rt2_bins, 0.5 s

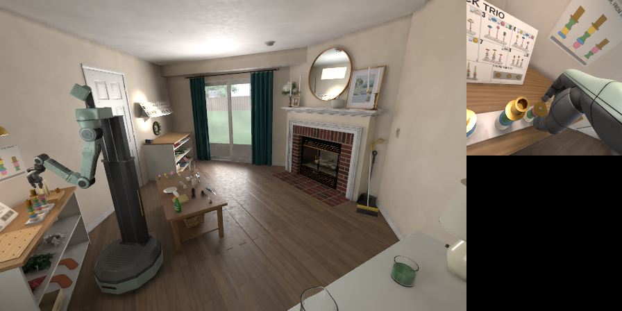R 183 -522 231, -1 0 -100, -8 -100 0, 26, tips 20 24 148, 20 87 150, 8 52 89, -14 48 79. Base. Camera 1353 1292 853, -94 -16 -29, -15 99 -4

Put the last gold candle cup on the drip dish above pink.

0 50 90 98 128 128 132 196 128 128 128 128 128 128 128 128 128 128 128 128 128 128 128
